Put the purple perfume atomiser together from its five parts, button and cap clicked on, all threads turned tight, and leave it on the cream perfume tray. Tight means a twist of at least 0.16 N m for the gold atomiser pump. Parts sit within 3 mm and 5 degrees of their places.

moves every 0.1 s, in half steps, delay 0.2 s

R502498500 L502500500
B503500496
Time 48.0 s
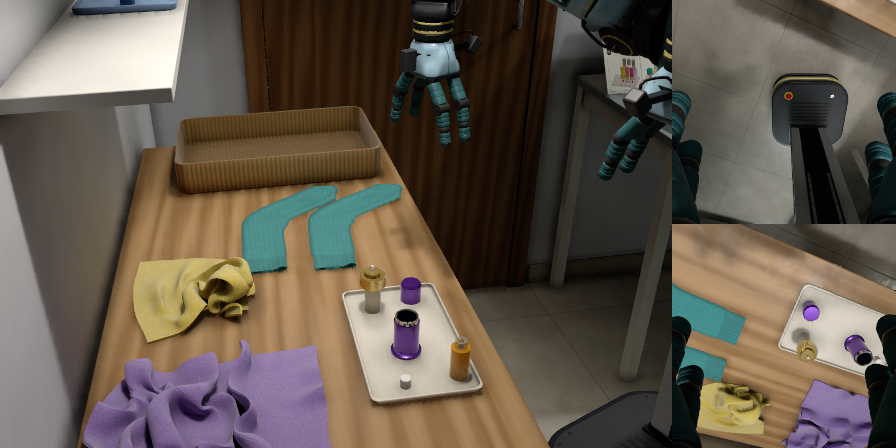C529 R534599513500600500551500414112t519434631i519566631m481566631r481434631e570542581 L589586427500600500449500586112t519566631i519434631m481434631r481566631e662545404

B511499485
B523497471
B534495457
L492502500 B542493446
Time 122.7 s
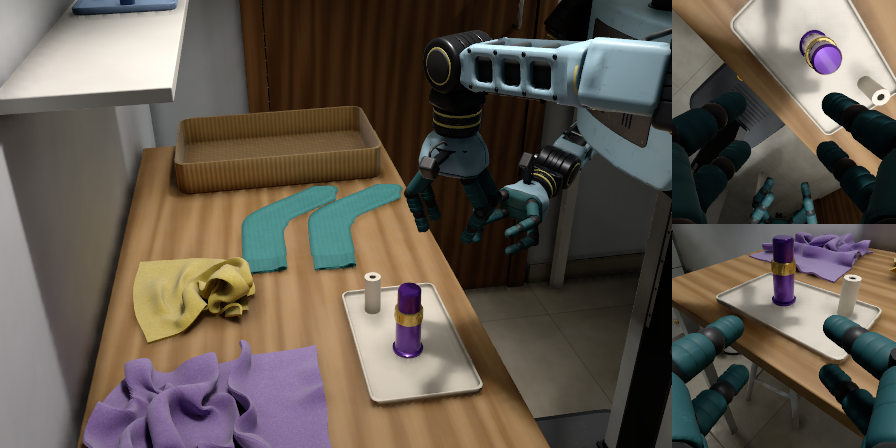C529 R562646506436521426425500566048t519467631i519532631m481533631r481467631e645616603 L536614459500600500415500552046t518531631i519469631m481469631r481531631e582549400

hold
hold
hold
hold
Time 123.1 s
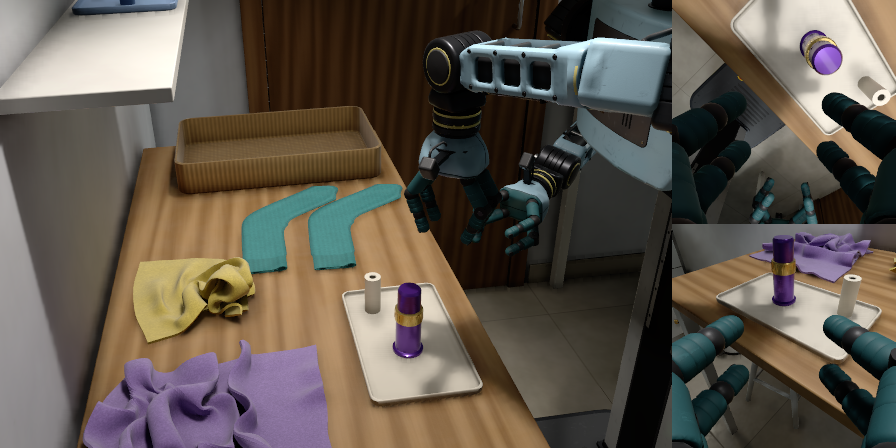C529 R562646506436521426425500566048t519467631i519532631m481533631r481467631e645616603 L536614459500600500415500552046t518531631i519469631m481469631r481531631e582549400

hold
hold
hold
hold
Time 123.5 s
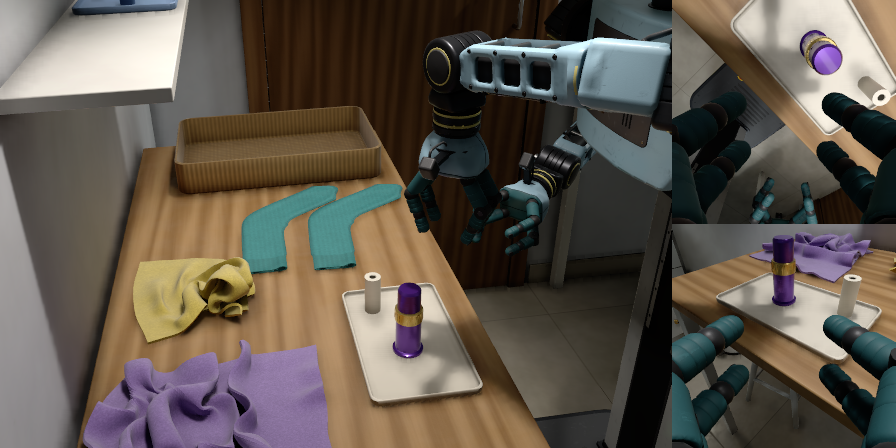C529 R562646506436521426425500566048t519467631i519532631m481533631r481467631e645616603 L536614459500600500415500552046t518531631i519469631m481469631r481531631e582549400

done
